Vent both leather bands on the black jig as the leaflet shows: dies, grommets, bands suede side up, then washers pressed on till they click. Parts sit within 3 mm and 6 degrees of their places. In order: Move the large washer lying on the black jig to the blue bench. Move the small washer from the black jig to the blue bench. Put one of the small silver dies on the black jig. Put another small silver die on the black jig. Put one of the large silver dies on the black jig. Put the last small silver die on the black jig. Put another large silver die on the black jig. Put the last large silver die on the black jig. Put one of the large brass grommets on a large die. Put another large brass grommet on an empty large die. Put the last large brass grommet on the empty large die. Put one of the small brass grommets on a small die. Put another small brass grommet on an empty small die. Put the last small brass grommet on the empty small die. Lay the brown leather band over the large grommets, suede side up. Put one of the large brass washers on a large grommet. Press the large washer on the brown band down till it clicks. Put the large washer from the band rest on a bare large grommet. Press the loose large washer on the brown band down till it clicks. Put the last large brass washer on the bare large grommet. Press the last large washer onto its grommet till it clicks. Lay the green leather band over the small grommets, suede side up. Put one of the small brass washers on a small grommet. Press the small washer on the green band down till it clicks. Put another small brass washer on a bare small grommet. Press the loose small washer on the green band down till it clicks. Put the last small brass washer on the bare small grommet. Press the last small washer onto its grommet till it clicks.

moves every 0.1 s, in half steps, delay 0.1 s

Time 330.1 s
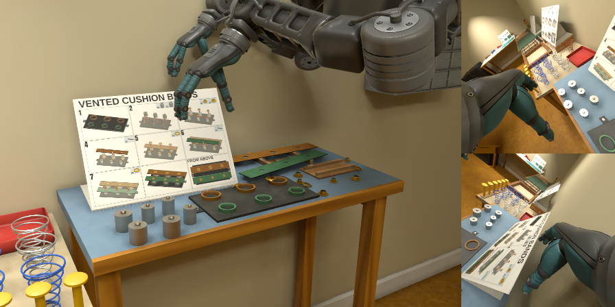C518 R474550588501600500413500451096t515488623i521606624m504606625r487607622e568539634 L488555481500600500587500550096t515512623i521394624m504394625r487393622e564519420

hold
R500494500 L500494500
R500480500e500482500 L500480500e500482500
R500464500e500464500 L500462500e500464500
R500450500e497454501 L500450500e500452500
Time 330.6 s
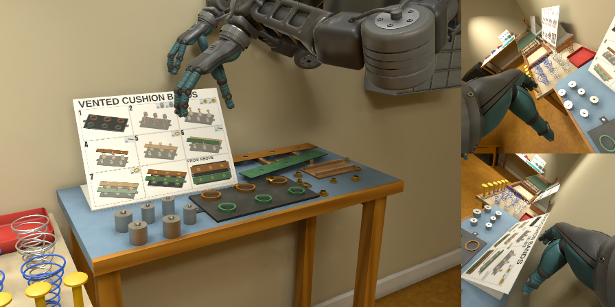C518 R474547588501600500413500451096t515488623i521606624m504606625r487607622e567538635 L489552481500600500587500550096t515512623i521394624m504394625r487393622e564518420

R500448500e495456502 L500450500e498454499
R500452500e497456501 L500454500e498456499
R500464500e503458499 L500462500e500460500
R500480500e508466497 L500478500e502468501
